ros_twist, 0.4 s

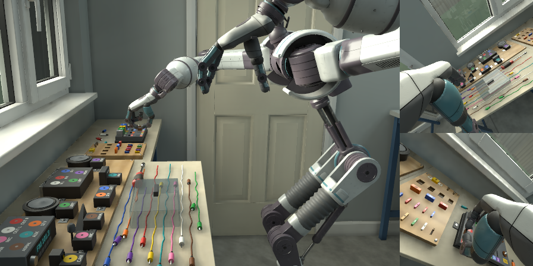R 723 -187 74, 5 -9 -99, 100 -3 5, 3, tips 24 39 134, 27 72 136, 9 54 80. L 362 582 370, 0 0 -100, -100 0 0, 119, tips 22 14 152, 30 -130 154, 6 -130 154. Base. Camera 445 1503 487, 0 -97 -25, -100 0 0

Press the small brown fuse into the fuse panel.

right_twist: {linear: {x: 0.039, y: -0.193, z: -0.014}, angular: {x: 0.00, y: 0.00, z: 0.00}}
right_gripper: {position: 0.000}
right_thumb: {thumb_x: 0.002, thumb_y: 0.009, thumb_z: -0.004}
right_index: {index_x: 0.001, index_y: -0.007, index_z: -0.004}
right_middle: {middle_x: 0.000, middle_y: 0.006, middle_z: -0.003}
left_twist: {linear: {x: 0.000, y: 0.000, z: 0.000}, angular: {x: 0.00, y: 0.00, z: 0.00}}
left_gripper: {position: 0.119}
left_thumb: {thumb_x: 0.000, thumb_y: 0.000, thumb_z: 0.000}
left_index: {index_x: 0.000, index_y: 0.000, index_z: 0.000}
left_middle: {middle_x: 0.000, middle_y: 0.000, middle_z: 0.000}
cmd_vel: {linear: {x: 0.000, y: 0.000}, angular: {z: 0.000}}
